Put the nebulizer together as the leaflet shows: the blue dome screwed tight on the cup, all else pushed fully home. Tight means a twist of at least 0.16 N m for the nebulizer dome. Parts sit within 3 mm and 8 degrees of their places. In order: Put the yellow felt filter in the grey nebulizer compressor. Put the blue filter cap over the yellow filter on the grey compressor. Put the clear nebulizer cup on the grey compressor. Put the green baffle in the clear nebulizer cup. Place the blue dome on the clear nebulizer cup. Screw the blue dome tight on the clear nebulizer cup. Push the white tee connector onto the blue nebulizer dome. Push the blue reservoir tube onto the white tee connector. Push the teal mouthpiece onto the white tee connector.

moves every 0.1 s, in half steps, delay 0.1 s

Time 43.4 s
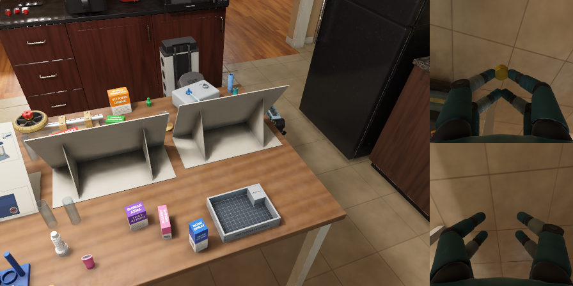C542 R306858561500600500596500528050t519467631i519533631m481533631r481467631e349801624 L607853631500600499556499417016t519516630i519484631m481495627r481506627e586802704

R500438502e500436502 L500436500e500438500
R500430502e500434502 L500430502e500436500
R500422500e500432500 L500424502e500436498
R500424500e500434500 L500426502e500436498
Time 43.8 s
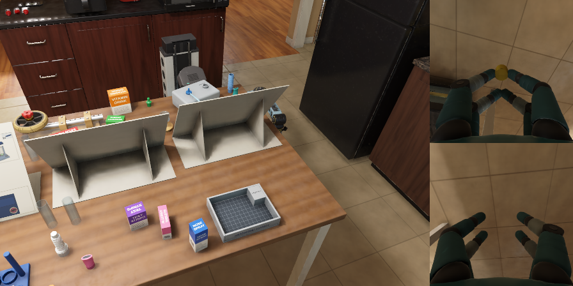C542 R306848561500600500596500528050t519467631i519533631m481533631r481467631e349791624 L607843631500600499556499417016t519516630i519484631m481495627r481506627e586792704

R500430500e500436500 L500430500e502436498
R500436500e500438500 L500436500e502438498
R500440500e500438500 L500440500e502438498
R500436500e500438500 L500438500e500438500
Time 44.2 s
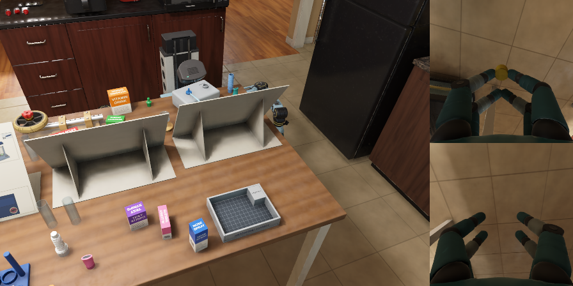C542 R306837561500600500596500528050t519467631i519533631m481533631r481467631e349781624 L607831631500600499556499417016t519516630i519484631m481495627r481506627e586782704

R500436500e500438502 L500438500e500438500
R500436502e500438502 L500436500e500438500
R500440502e500438502 L500440500e500438500
R500440500e500438502 L500440500e500438500
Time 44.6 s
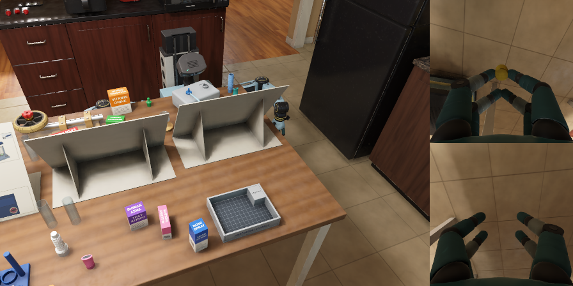C542 R306827561500600500596500528050t519467631i519533631m481533631r481467631e349771624 L607821631500600499556499417016t519516630i519484631m481495627r481506627e586772704

R500438500e500438500 L500440500e500438500
R500436500e500438500 L500438502e500438500
R500436500e500438500 L500436502e500438500
R500436500e500438500 L500436502e500436500
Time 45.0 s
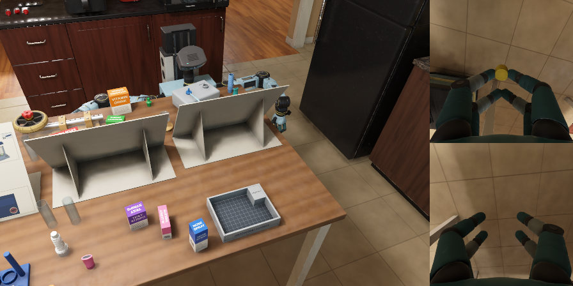C542 R306817561500600500596500528050t519467631i519533631m481533631r481467631e349761624 L607811631500600499556499417016t519516630i519484631m481495627r481506627e586762704

R500438500e500438502 L500440500e500436500
R500438502e500438502 L500440500e500438498
R500442502e500440502 L500442500e500440498
R500440502e500442502 L500440500e500442500
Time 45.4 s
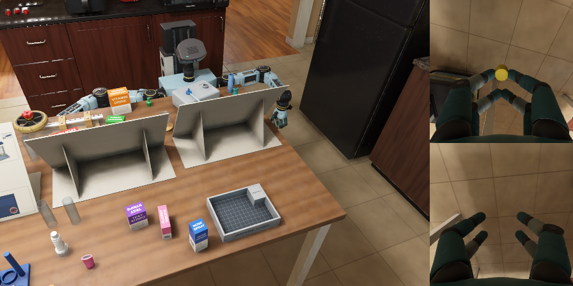C542 R306807561500600500596500528050t519467631i519533631m481533631r481467631e349751624 L607802630500600499556499417016t519516630i519484631m481495627r481506627e586752704

R500442500e500444500 L500444502e500444500
R500440500e500444500 L500442502e500444500
R500440500e500442500 L500442502e500442500
R500440500e500440500 L500442500e500440498
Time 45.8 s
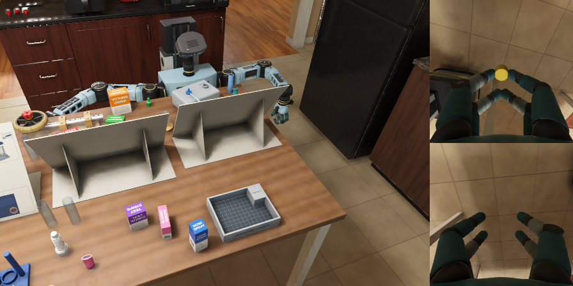C542 R306798561500600500596500528050t519467631i519533631m481533631r481467631e349742624 L607792631500600499556499417016t519516630i519484631m481495627r481506627e586743704

R500438500e500438502 L500438500e502438498
R500438500e500438502 L500436500e502438498
R500436502e500438502 L500436500e500438500
R500438502e500438502 L500438502t500488496i500520491e500438500
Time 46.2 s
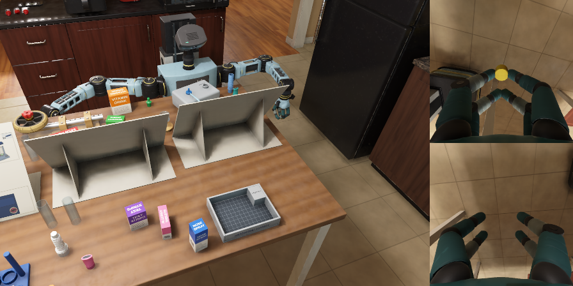C542 R306788561500600500596500528050t519467631i519533631m481533631r481467631e349732624 L606782630500600499556499417016t519516630i519484631m481495627r481506627e586733704

R500438502e500438502 L500440502e500438500
R500438500e500438500 L500440502e500438500
R500438500e500438500 L500440500e500438498
R500438500e500438500 L500438500e500436498
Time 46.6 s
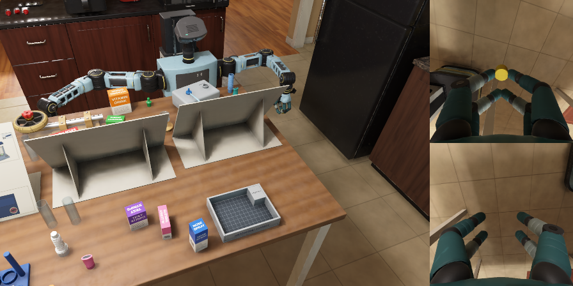C542 R306778561500600500596500528050t519467631i519533631m481533631r481467631e349722624 L606773631500600499556499417016t519516630i519484631m481495627r481506627e586723704

R500440500e500438502 L500440500e500438498
R500446502e500440502 L500446502e500438500
R500454502e500444502 L502454502e500442500
R500462502e500456502 L500464502e498454500
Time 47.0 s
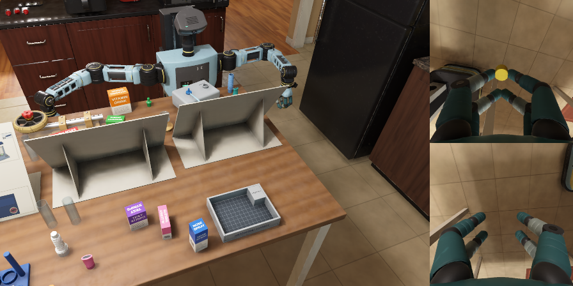C542 R306769561500600500596500528050t519467631i519533631m481533631r481467631e349712624 L606763630500600499556499417016t519516630i519484631m481495627r481506627e586713704

R500470500e500468500 L500472502e498468500
R500478500e500480500 L500480500e498482500
Le499490496
hold
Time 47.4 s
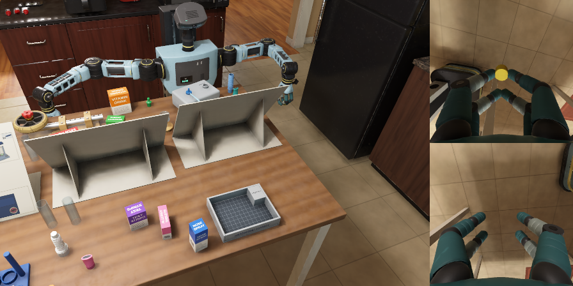C542 R306765561500600500596500528050t519467631i519533631m481533631r481467631e349708624 L607759631500600499556499417016t519516630i519484631m481495627r481506627e586709704

hold
L500498502
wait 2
R502496500 L500498502
R502490500e500492502 L500492502e500492500
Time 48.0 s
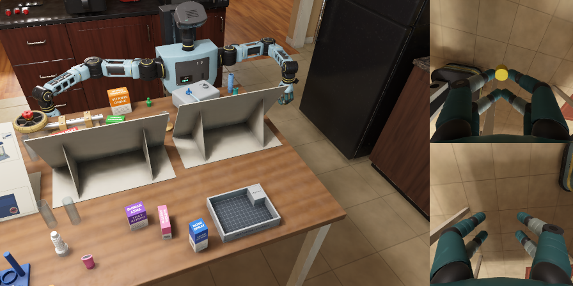C542 R306764561500600500596500528050t519467631i519533631m481533631r481467631e349708624 L607758631500600499556499417016t519516630i519484631m481495627r481506627e586709704

R500482502e500484502 L500484500e500484500
R500474502e500474502 L500474500e500472498
R500466502e500464502 L500466500e500464498
R500456500e500456500 L500456502e500454500
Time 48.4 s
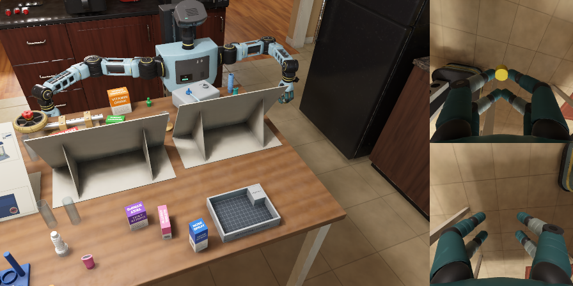C542 R306761561500600500596500528050t519467631i519533631m481533631r481467631e349704624 L607755630500600499556499417016t519516630i519484631m481495627r481506627e586705704

R500446500e500446500 L500448502e500446500
R500436500e500440500 L500438502e500440500
R500428502e500436502 L500430500e502438498
R500424502e500434502 L500426500e502436498
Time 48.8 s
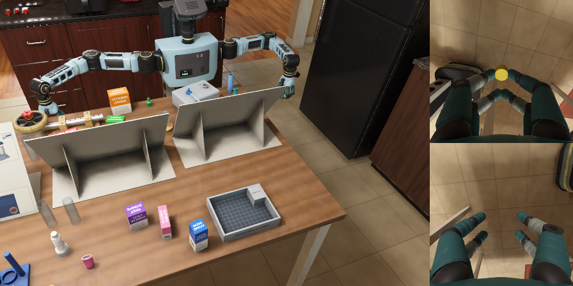C542 R306751561500600500596500528050t519467631i519533631m481533631r481467631e349695624 L607746631500600499556499417016t519516630i519484631m481495627r481506627e586696704

R500428502e500434502 L500428500e502436498
R500432502e500436500 L500432502e500438500
R500436502e500438500 L500436502e500440500
R500438500e500440500 L500438502e500440500
